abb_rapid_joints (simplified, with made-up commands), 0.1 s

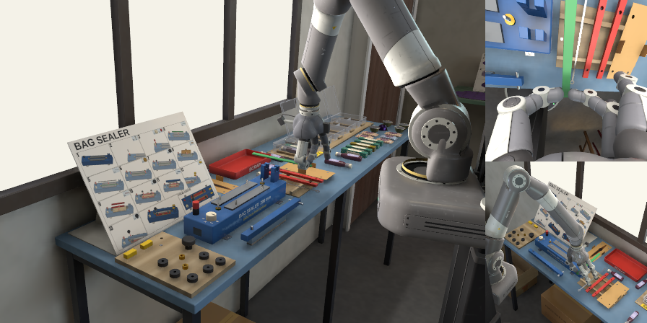R joints 6 29 -41 123 14 37 31, 380 -328 103, -3 -13 -99, -22 -96 14, 6, tips 0 -16 158, 30 95 176, 0 13 160, -30 95 176. Torso joints 770. Base. Camera 196 1032 595, 27 -90 -34, -96 -29 3
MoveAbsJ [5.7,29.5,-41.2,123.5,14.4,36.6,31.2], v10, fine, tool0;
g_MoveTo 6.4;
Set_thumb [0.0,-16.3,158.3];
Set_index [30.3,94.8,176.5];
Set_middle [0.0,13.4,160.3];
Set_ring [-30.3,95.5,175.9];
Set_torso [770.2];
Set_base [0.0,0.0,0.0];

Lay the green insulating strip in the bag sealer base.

MoveAbsJ [6.1,26.5,-37.4,122.3,9.5,37.9,21.4], v300, fine, tool0;
g_MoveTo 0.0;
Set_thumb [0.0,-10.1,154.3];
Set_index [30.3,94.6,176.6];
Set_middle [0.0,1.7,154.1];
Set_ring [-30.3,94.3,176.3];
Set_base [0.1,0.0,0.0];
